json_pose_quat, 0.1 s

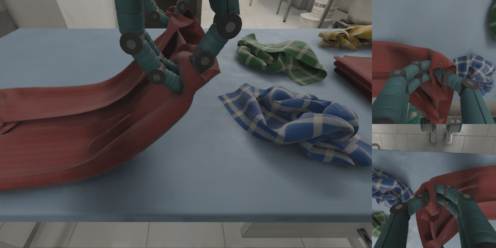R 357 3 957, 0 -8 -100, -9 99 -8, 2, tips 0 -11 146, 12 8 147, -12 9 147. L 549 25 956, 0 -8 -100, 9 -99 8, 1, tips 0 8 143, 12 -11 145, -12 -9 145. Base. Head 0 45. Camera 190 0 1047, 71 0 -70, 0 -100 0
{"right": {"position": [0.357, 0.003, 0.957], "rotation": [0.001, 0.047, -0.998, 0.039], "gripper": 0.002, "thumb": [0.000, -0.011, 0.146], "index": [0.012, 0.008, 0.147], "middle": [-0.012, 0.009, 0.147]}, "left": {"position": [0.549, 0.025, 0.956], "rotation": [0.040, 0.998, 0.043, -0.002], "gripper": 0.001, "thumb": [0.000, 0.008, 0.143], "index": [0.012, -0.011, 0.145], "middle": [-0.012, -0.009, 0.145]}, "base": [0.000, 0.000, 0.000], "head": [-0.002, 0.780]}

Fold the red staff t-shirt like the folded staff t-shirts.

{"right": {"position": [0.357, 0.011, 0.972], "rotation": [0.001, 0.047, -0.998, 0.048], "gripper": 0.000, "thumb": [0.000, 0.016, 0.131], "index": [0.012, -0.013, 0.136], "middle": [-0.012, -0.011, 0.137]}, "left": {"position": [0.549, 0.033, 0.972], "rotation": [0.047, 0.998, 0.043, -0.004], "gripper": 0.000, "thumb": [0.000, -0.010, 0.133], "index": [0.012, 0.006, 0.138], "middle": [-0.012, 0.006, 0.138]}}
